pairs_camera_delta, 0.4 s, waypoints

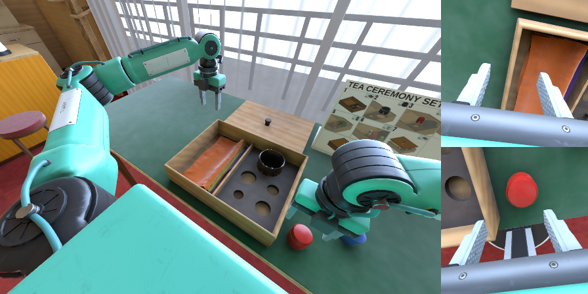R 204 179 372, 1 69 73, 83 40 -39, 73. L -40 -173 644, 0 70 72, 83 40 -39, 60. Base. Camera 532, 0 -70 -72

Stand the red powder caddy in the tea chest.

R: position x=-1 y=+25 z=-10 rotation rx=-0.2 ry=+0.0 rz=+0.0 | L: position x=+0 y=+0 z=+0 rotation rx=+0.1 ry=+0.0 rz=+0.0 | base forward=+0 left=+0 turn_left=+0.0
